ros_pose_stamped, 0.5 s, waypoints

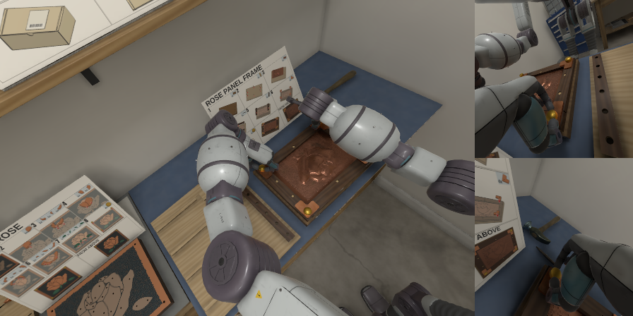R 749 -192 846, 2 -2 -100, 24 -97 3, 10, tips 23 36 133, 26 78 134, 9 56 78. L 711 134 846, -3 -5 -100, 74 67 -5, 9, tips 24 -37 133, 27 -78 135, 9 -55 79. Base. Camera 341 328 1607, 52 -16 -84, -52 -84 -16
right_pose: {position: {x: 0.7485, y: -0.1918, z: 0.8455}, orientation: {x: 0.992, y: 0.122, z: 0.007, w: 0.013}}
right_gripper: {position: 0.0102}
right_thumb: {thumb_x: 0.0234, thumb_y: 0.0364, thumb_z: 0.1329}
right_index: {index_x: 0.0263, index_y: 0.0778, index_z: 0.1344}
right_middle: {middle_x: 0.0088, middle_y: 0.0562, middle_z: 0.0782}
left_pose: {position: {x: 0.7108, y: 0.1337, z: 0.8461}, orientation: {x: -0.407, y: -0.913, z: 0.027, w: 0.003}}
left_gripper: {position: 0.0089}
left_thumb: {thumb_x: 0.0243, thumb_y: -0.0372, thumb_z: 0.1326}
left_index: {index_x: 0.0266, index_y: -0.0782, index_z: 0.1351}
left_middle: {middle_x: 0.0088, middle_y: -0.0548, middle_z: 0.0792}
base: {forward: 0.0000, left: 0.0000, turn_left: 0.000}

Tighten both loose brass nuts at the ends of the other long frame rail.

right_pose: {position: {x: 0.7497, y: -0.1935, z: 0.8470}, orientation: {x: 0.971, y: 0.238, z: 0.006, w: 0.025}}
right_gripper: {position: 0.0124}
right_thumb: {thumb_x: 0.0241, thumb_y: 0.0352, thumb_z: 0.1328}
right_index: {index_x: 0.0263, index_y: 0.0789, index_z: 0.1346}
right_middle: {middle_x: 0.0088, middle_y: 0.0562, middle_z: 0.0781}
left_pose: {position: {x: 0.7121, y: 0.1324, z: 0.8462}, orientation: {x: -0.297, y: -0.955, z: 0.024, w: 0.010}}
left_gripper: {position: 0.0110}
left_thumb: {thumb_x: 0.0246, thumb_y: -0.0351, thumb_z: 0.1330}
left_index: {index_x: 0.0265, index_y: -0.0792, index_z: 0.1350}
left_middle: {middle_x: 0.0088, middle_y: -0.0540, middle_z: 0.0791}
base: {forward: 0.0001, left: 0.0001, turn_left: 0.000}
